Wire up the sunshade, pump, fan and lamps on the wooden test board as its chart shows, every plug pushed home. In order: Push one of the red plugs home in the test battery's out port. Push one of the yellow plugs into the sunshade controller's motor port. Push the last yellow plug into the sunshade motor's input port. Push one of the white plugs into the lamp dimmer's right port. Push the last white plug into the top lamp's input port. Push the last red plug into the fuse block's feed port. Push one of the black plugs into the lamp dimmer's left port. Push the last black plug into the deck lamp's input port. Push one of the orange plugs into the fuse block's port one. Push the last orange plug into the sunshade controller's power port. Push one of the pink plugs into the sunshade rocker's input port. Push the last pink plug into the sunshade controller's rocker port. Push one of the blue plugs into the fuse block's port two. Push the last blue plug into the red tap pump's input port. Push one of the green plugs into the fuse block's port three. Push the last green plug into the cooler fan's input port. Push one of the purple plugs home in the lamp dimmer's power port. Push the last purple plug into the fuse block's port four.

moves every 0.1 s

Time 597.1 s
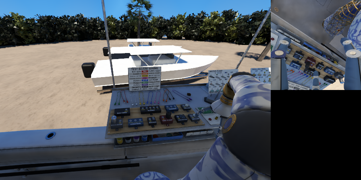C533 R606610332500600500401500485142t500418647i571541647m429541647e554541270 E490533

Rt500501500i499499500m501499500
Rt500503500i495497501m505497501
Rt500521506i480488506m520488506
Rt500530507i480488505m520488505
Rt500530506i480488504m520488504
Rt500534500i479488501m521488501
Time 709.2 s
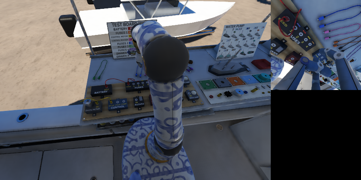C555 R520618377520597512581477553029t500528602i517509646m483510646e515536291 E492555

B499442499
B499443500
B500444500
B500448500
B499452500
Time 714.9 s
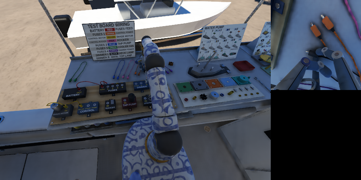C555 R526658413502599487489514598019t500528601i513501643m489505642e526581341 E492555

hold
hold
Rt500500501i508505498m492504498
Rt500500502i508505499
Ri508505499m491504499
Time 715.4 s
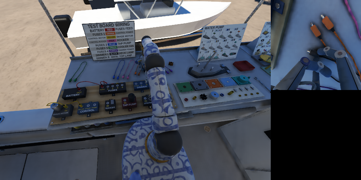C555 R526658413502599487489514598027t500528602i518505641m484509640e526581341 E492555

Ri508505501m491504501
Ri501503503m498501504
Rt500500498i496502503m503499503
Ri493500503m506497503
Ri496501503m503499503
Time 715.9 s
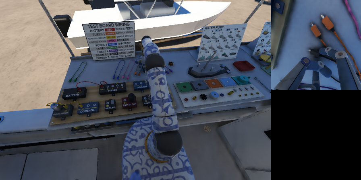C555 R526658413502599487489514598029t500528601i518509645m483510645e526581341 E492555

hold
Ri499501501m500500501
Rt500500501
Rt500500502
hold
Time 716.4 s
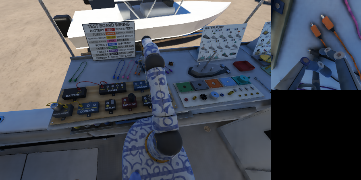C555 R526658413502599487489514598029t500528602i517510647m483510646e526581341 E492555

R500498500
R500487501501500501500
R500474503503500501500
R500470503503500501500
R500474503503500500500
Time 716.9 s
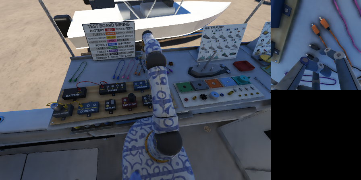C555 R526648414501600490489510599029t500528602i517510647m483510646e527577339 E492555

R500485502
hold
hold
hold
hold
hold
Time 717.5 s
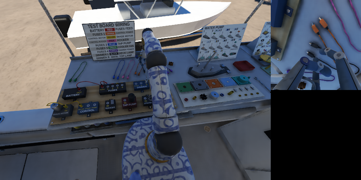C555 R526645414501600491489509599029t500528602i517510647m483510646e527576339 E492555

hold
hold
R500499500
hold
hold
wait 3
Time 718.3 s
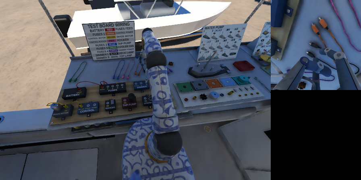C555 R526645414501600491489509599029t500528602i517510647m483510646e527576339 E492555

hold
R500515497499496500500
R501529495497493500500
R501530495497492499500
R501524496498494499500
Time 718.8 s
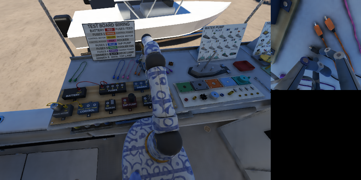C555 R526656412503599488480513597029t500528602i517510647m483510646e526578340 E492555

R500513497499497500500
hold
hold
hold
Ri492495500m509495500
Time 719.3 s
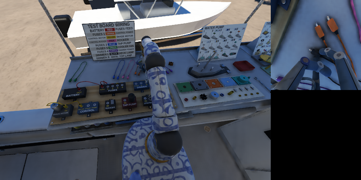C555 R526658412503599487478513597029t500528602i517510647m483510646e526579340 E492555

Ri483490490m517490490
Ri483490490m517490490
Ri482491489m518491489
Ri480496489m520496489
Ri479499488m521500488
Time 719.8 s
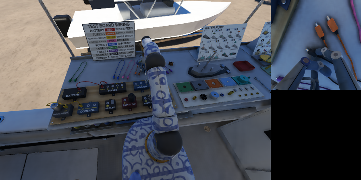C555 R526658412503599487478513597019t500528602i512501644m488501644e526579340 E492555

Ri479500489m521501489
Rt500500499
hold
hold
R494491506502501500500
R487481513505504501500
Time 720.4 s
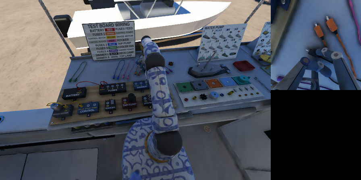C555 R525656413503599488479512597019t500528601i512502644m488502644e526579340 E492555

R479472514509509501500
R473465510513514502500
R467461500516520501500
R466461490517524500500
R467464481517526498500
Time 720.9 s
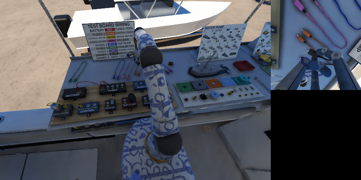C555 R512640417501600509504491599019t500528601i512502644m488502644e517563329 E492555

R471468475516527497500
R477475470516527495500
R484482466515527493500
R492488463515527491500
R498494460514527489500
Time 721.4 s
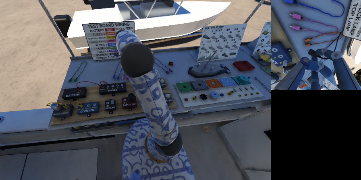C555 R500626401524590536551457575019t500528601i512502644m488502644e503546302 E492555

R505500458513527487500
R511506458512527485500
R518513460511527483500
R523519463510526482500
R526524471508522483500e459530492
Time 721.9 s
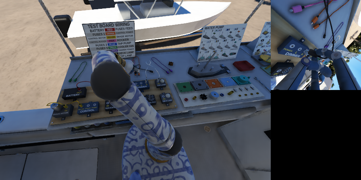C555 R508630379562571533563430533019t500528601i512502644m488502644e486550287 E492555

R527526480505518485500
R523523487503513489500
R519518491502509492500
R511510495501505496500
hold
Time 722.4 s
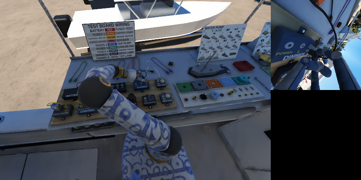C555 R519640371580556521554417515019t500528601i512502644m488502644e473562288 E492555

hold
R500500500
hold
hold
hold
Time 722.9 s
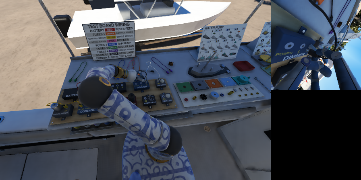C555 R519641371580557521554417515019t500528601i512502644m488502644e473562289 E492555

hold
R499505501
R498510501501499500500
R498510501
R499507500
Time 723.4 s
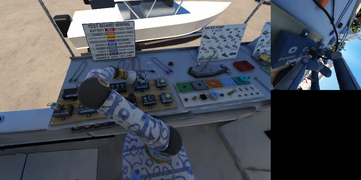C555 R518644371580556522554417515019t500528601i512502644m488502644e472564289 E492555

R499504500
R497501499
R493500498
R491499497499500501500
R490499497498500504500
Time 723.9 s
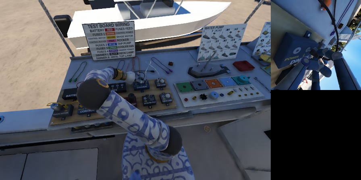C555 R516644371579557522555418515020t500528601i512505645m488506644e471565289 E492555

R490499498497500509500
R495499499496500515500
R499498500495500519500
R501498500494500521500
R501498500494500520500
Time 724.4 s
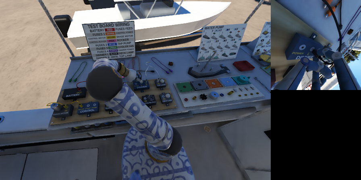C555 R513644370561577517575437521020t500528601i512505645m488507644e484553291 E492555

R501499500496500513500
hold
R499500500
hold
hold
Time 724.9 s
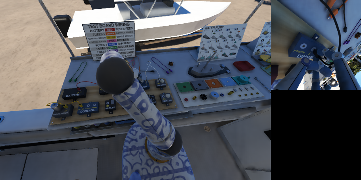C555 R513644370552584515581446523020t500528601i512505645m488507644e490549292 E492555

hold
R501502500500500501500
R502504499
R501506499
R500507500
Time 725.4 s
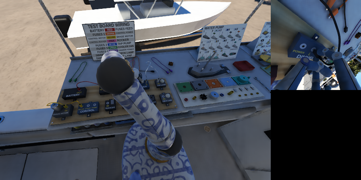C555 R514645370551585515582447523021t500528601i512506645m489507644e490549292 E492555

R501507500
R501508499
R501509499
R500510500
R501511500
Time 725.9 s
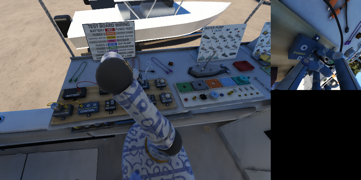C555 R514646370551584515581446522021t500528601i513506644m489509644e489550293 E492555

R501509500
hold
R502508501
hold
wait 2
Rt500500501i496501497m503500497
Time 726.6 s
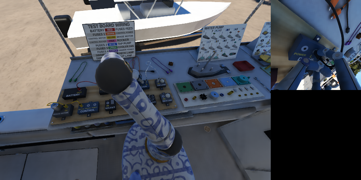C555 R514647370552584515581446522021t500528602i512506644m489509643e489550294 E492555

Rt500500499i508505498m492505498
hold
Ri509504498m492505498
Ri505502502m495502502
Ri499500504m500498504
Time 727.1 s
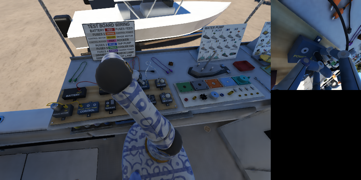C555 R514649370551585515582447523033t500528600i520510641m481514641e488550294 E492555

Rt500500501i494498502m505495502
Rt500500502i495498503m505496503
Ri497499502m502498502
hold
Rm500499501
hold
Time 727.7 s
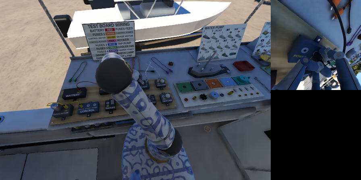C555 R514649370551585515582447523029t500529601i517510647m483510646e488550294 E492555

R499498500
R496487499
R492474499499498501500
R489461502498491505500
R489453507496484509500
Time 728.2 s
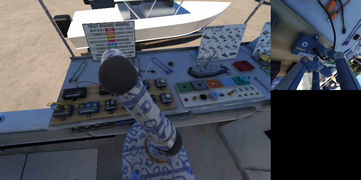C555 R511639370547587516582450528028t500528602i517510647m483510646e494545290 E492555

R491453512494478511500
R492460515492473512500
R494471517492470511500
R496481519492469509500
R498489520492468507500
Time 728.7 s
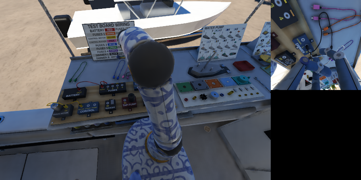C555 R506621377522595521568470567028t500528602i517510647m483509647e511537290 E492555

R498493520492467506500
R499496520492467504500
R499499521491468503500
R499501522491468502500
R500502522492467502500
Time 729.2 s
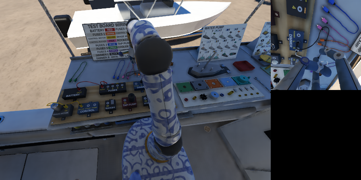C555 R505618389503599510512490599028t500528602i517510647m483509647e514542303 E492555

R500504521492467501500
R500506521492467499500
R500509521492467497500
R500512520492468496500
R501516519492468495500
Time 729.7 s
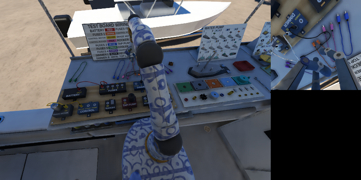C555 R505621400504600495452506587028t500528602i517510647m483509647e515557323 E492555

R501520518492468495500
R502525517493468493500
R504530516495468492500
R512534514496468491500
R523534513496469490500
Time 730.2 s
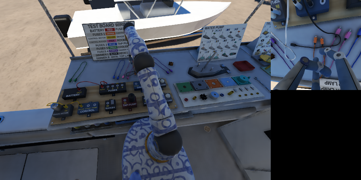C555 R509636409522597489413524543028t500528602i517510647m483509647e512577336 E492555

R538527511498476491500
R549519509499483494500
R552509505500490496500
R548505503501495497500e513488497
R539502502e511491498
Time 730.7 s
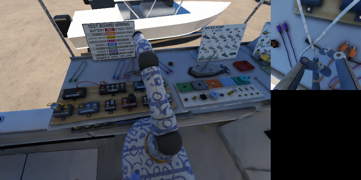C555 R533645413534594494408535516028t500528602i517510647m483509647e518574336 E492555

R529501501500499499500
R516500501500499499500
hold
hold
hold
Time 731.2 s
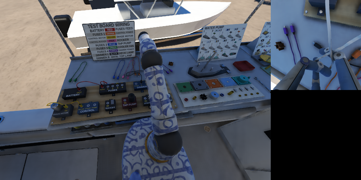C555 R541646413535593495408536514028t500528602i517510647m483509647e521573336 E492555

hold
hold
hold
R503514498500500497500
R506527496499499495500
R506528496499499494500
